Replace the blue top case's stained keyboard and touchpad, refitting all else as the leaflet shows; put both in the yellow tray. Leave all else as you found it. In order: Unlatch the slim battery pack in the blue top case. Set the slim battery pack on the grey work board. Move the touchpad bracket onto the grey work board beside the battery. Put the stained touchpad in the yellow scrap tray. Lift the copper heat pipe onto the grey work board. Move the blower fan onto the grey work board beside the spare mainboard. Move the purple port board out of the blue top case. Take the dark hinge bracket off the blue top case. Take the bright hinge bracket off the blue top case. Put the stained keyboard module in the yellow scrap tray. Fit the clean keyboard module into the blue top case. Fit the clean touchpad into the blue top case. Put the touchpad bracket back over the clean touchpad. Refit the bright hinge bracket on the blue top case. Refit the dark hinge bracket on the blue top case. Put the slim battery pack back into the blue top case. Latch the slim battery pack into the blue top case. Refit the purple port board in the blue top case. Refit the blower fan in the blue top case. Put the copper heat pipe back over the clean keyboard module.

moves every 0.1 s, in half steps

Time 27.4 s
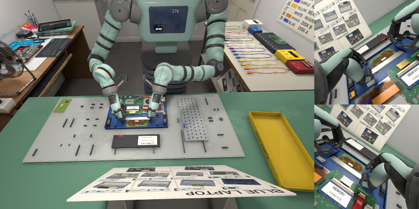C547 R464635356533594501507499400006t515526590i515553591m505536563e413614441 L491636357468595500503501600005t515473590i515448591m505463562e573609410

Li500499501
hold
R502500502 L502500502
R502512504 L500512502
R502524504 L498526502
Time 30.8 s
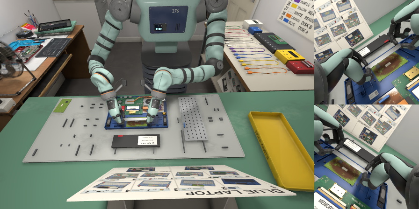C547 R463636348533594502507499400003t514527590i515550592m505537556e415613435 L490637348468595500503501600003t515472590i515450592m505463556e571604406

R499488440 L499490440e480466474
R499492440t501503499 L499492440498500502500m500500501e476464476
R499496440 L499494440t500497499
R499500440t501504498i501496498 L499500440i501504498m500499500
R501510452498502502500m500501499 L501510452t501496499m500499499
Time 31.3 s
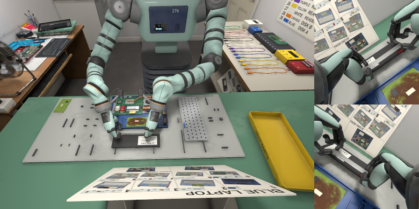C547 R462635332533594502507499400003t515527590i515550592m505537556e421608421 L489636332467594500503501600003t515472590i515450592m505463557e563594400

R500520472 L500520472i501505498m500500498
R502524490t500504499m500501498 L502524490m500500498
R502518498 L502518500
R502510502 L502510502t500497499i500503498
Rt500503499i500497499m500499501 Lt500498499m500500501
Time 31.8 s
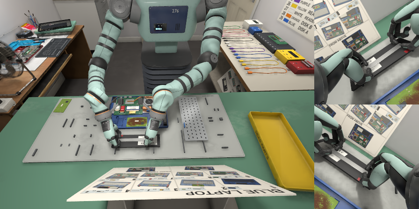C547 R462641326532595501507499400003t515528591i515550592m505538554e424608419 L489642326467594500503501600003t515472591i515451592m505463554e559593400

Rm500499502 Lm500500502
hold
R502498502 Lt500497499
Rt500501499i500499499 Lt500498499i500501499
Rt501500500i500500499m500500499 Lt500499500i500500501m500500499
Rt500499500i500501500 Lt500501500i500499500
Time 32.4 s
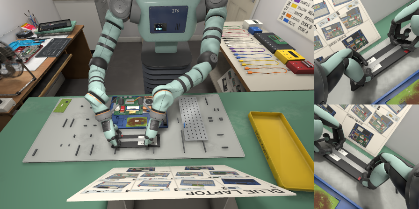C547 R462642326532595501507499400003t515527590i515550592m505537556e425608419 L489642326467594500503501600003t515473590i515450592m505463556e559593400

Rt500498500i500502500 Lt500502500i500498500
Rt500497500i500502500 Lt500503500i500497500
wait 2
Li499498501
Rt500501500i500501500m500500503
Rm500500505 Lt499502501
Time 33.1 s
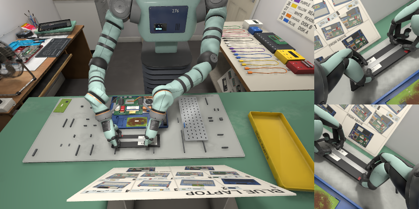C547 R462642326532595501507499400007t515525590i515552592m505537557e424608419 L489642326467594500503501600007t515475590i515448591m506463555e559593400

Rm500500505
Rm500500504 L502490504t499507501i499492500m500500502
L502474504500504500500t499508501i499491500m500501504
R502486502m500500502 L500464506500514498500t499503501i499495500m500500505
R502470502500500502500 L496464514498528494500t500499500i500501500m500500504
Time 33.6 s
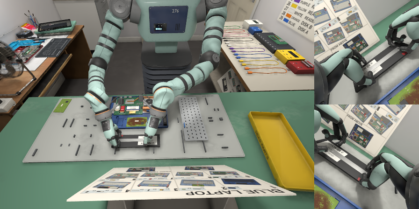C547 R462640326532595501507499400006t515526590i515553592m505536562e424608419 L488637327469595502511501599016t514481591i514441592m506463560e561592399

R500456502500500512500 L490470524498540492500i500502500m500500503
R498450502500500526500 L487480530498546490500t500498499
R494452502497500534500 L485488532496550490500
R490458502497500534500 L485492530494552492500m500500501
R490464502500500528500 L487496530494550492500
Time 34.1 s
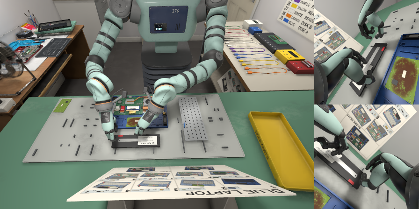C547 R459629326507600500507499400006t515526590i515553592m505536562e423603415 L485634335481598509553503584013t514478590i514442592m505464562e563590397

R488470500500500520500 L489498530494550492500
R492480502500500512500 L490498528494550492500
L488498528492550492500
R500494502 L487500530490552494500
L487500532490552496500
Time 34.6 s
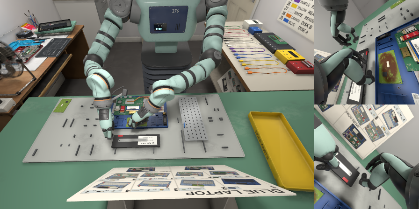C547 R457626326500600500507500400006t515526590i515553592m505536562e422600413 L481635342492599508587503549013t514478590i514442592m505463562e561588397

L489500532490550496500
L489500534490548496500
L487500534492546498500
L489500530492538500500
L492500528494530500500
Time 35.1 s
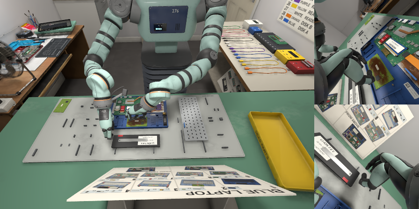C547 R457626326500600500507500400006t515526590i515553592m505536562e422600413 L478636350496600501599504510013t514478590i514442592m505463562e557588398

L494498524496520500500
L496498516498512500500
hold
hold
hold
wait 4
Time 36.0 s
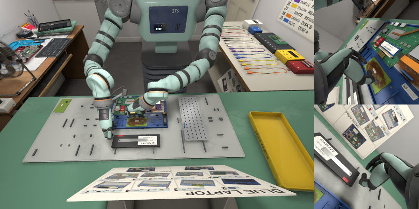C547 R457626326500600500507500400006t515526590i515553592m505536562e422600413 L477636352497600500600503502013t514478590i514442592m505463562e556589398

L504510502
L504526500
L502528500
L502522502
L504516502e496498500
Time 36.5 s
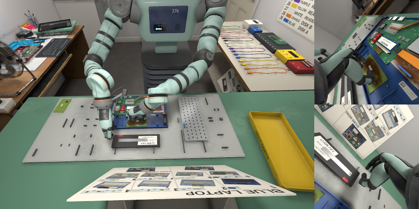C547 R457626326500600500507500400006t515526590i515553592m505536562e422600413 L477642352497600500600503502013t514478590i514442592m505463562e554590400

L504510502e498494496
L502502502e496494498
Le496498502
hold
hold
Lt501496500i501505500
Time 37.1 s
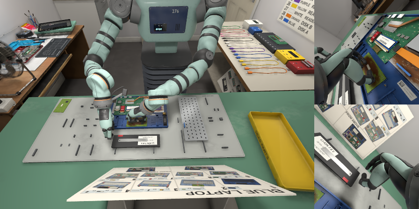C547 R457626326500600500507500400006t515526590i515553592m505536562e422601413 L477644352497600500600503502013t514478590i514443591m505463562e554590399

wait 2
Lt500497500i500505500
hold
Lt500500501i500499501
Lt500500499i500501499m500500499
Lt500499499i500502499m500500497
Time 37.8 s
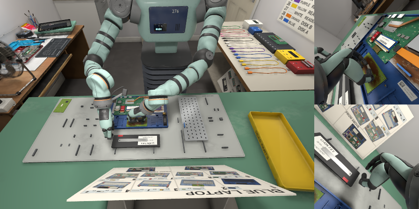C547 R457626326500600500507500400006t515526590i515553592m505536562e422601413 L477644352496600500600503502006t514475590i515448591m506463562e554590399

Lt500498499i500504499
Lm500500497
Lm500500497
hold
Lm500500498
Rt499494500i499506500 L504498504
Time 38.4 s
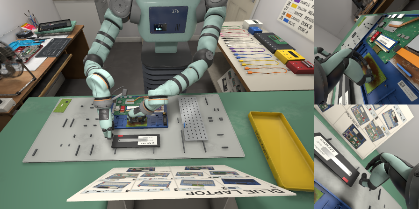C547 R457626326500600500507500400006t515526590i515553592m505536562e422601413 L477644352496600500600504502006t514475590i515449591m506463557e554590399

Rt498489501i498511500 L504496504
Rt498489500i498511499 L504492502
Rt499492500 L504488502
Ri500503500 L504478504498498500500m500500499
L504466504
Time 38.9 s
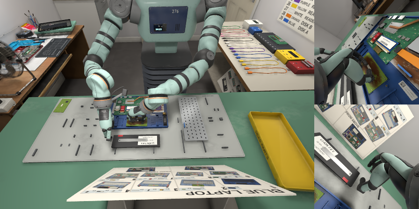C547 R457626326500600500507500400025t513513591i513565591m505536562e422601413 L477642352497600500600503503005t514474590i515449592m506463556e555589399

R506498512 L520458502500496500500t501498499i501504498
R510504528500502500500 L550454501500490500500t500498500
R515508550500506500500 L578464499500484500500i500502500
R521514576500512500500 L598480498502480500500t500500501i500500501m500500507
R526518594498516502500 L606492498502476500500t500496501i500503502
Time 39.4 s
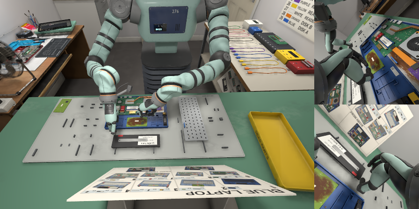C547 R460628334500600499503499400025t513513591i514565592m505536562e420606419 L489633351497600499599503512001t515472589i516453590m506463556e575591397

R528522605498518500500 L610498498502474500500
R523518586500514500500 L588500500502478500500t500495500i500504500
R511508542 L544498501t500496500i500503499
R504500510502502500500 L510498500500498500500t500496500
Lt500496500
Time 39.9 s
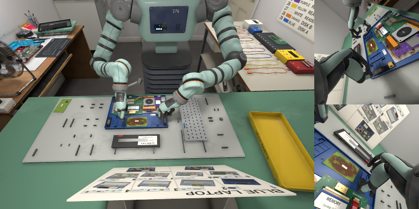C547 R465632353500600498492498400025t513513591i514565592m505536562e420614430 L509633350497600499596503529000t515466591i516456592m506464562e591593400

L500498500t500500499i500502499
Lt500499499i500503499m500500498
L502496504i501504498
R494492502 L490498504500502500500t500500499i500501499
R480484502 L474500504500504500500t500506500i499493500m499500500
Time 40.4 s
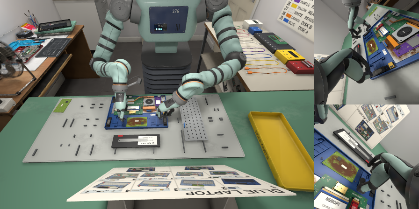C547 R464632352500600498492498400025t513513591i514565592m505536562e420613430 L508633350497600499596503528000t514467590i516457591m506463561e590593400

R468478501 L454500505500510500500t500511501i498487500m499500502
R462474499502500500500 L436502505500516500500t500511500i499487500
R466476499 L420504507500520500500t500507500i499492500
R474480502 L412506508498524500500
R486486502 L418504507498522500500
